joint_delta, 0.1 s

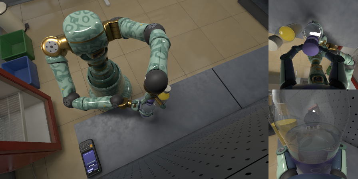R joints 66 12 -64 90 22 -20 123, 515 159 110, 57 82 -2, 82 -57 0, 46, tips 0 -30 96, 0 27 97. L joints 131 24 -104 58 114 -104 132, 504 141 228, 0 0 -100, 14 -99 0, 23, tips 0 13 93, 0 -21 95. Torso joints 221. Camera 635 19 750, -35 15 -92, 40 92 0

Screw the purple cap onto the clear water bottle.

R500501500502500499500485t500538486i500450472 L497501499506499505503485t500470479i500547450
